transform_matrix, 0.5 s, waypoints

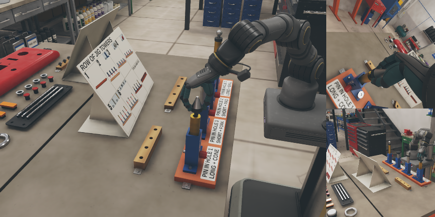R 403 482 1105, 0 1 -100, 97 26 1, 25, tips 12 18 104, 18 56 105, 4 55 106. Base. Camera 308 1136 1521, 23 -81 -54, -96 -27 0
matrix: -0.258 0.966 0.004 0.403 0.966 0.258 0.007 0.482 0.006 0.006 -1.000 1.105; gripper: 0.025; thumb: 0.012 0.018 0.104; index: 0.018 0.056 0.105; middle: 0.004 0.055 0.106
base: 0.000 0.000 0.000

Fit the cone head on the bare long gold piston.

matrix: -0.258 0.966 0.004 0.405 0.966 0.258 0.007 0.481 0.006 0.005 -1.000 1.094; gripper: 0.010; thumb: 0.014 0.039 0.099; index: 0.017 0.041 0.101; middle: 0.004 0.047 0.102
